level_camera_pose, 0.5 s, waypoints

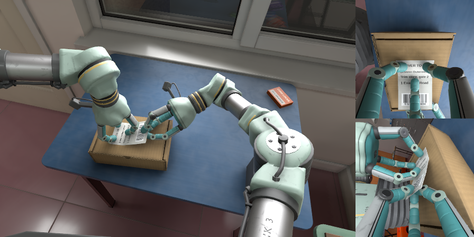R -75 525 331, -86 32 -40, 37 93 -5, 0, tips 0 -9 146, 4 2 146, -7 3 146. L -155 534 338, 1 100 3, -40 -2 92, 32, tips 0 26 146, 22 -12 146, -19 -11 145. Base. Camera 620, 2 81 58, 100 -2 0
R481631333414532460537593495000t500500500i500500500m500500500 L461634334501600503460498592032t500500500i500500500m500500500 B500500500

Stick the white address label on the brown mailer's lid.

R481631333414532461537593495000t500499500i499500500m501500500 L461635334501600503460498592039t500501500i501499501m493495504
